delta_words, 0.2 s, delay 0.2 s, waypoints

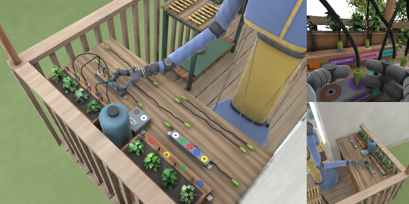R -248 1312 1085, -94 12 -31, -31 2 95, 25, tips 0 -25 159, 15 23 160, -15 23 160. Base. Camera 2195, 0 81 58, 100 0 0

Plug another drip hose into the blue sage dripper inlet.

R right 32 up 7 away 8 tipaway 0 close 1t500500501i500500500m500500500 B500500500
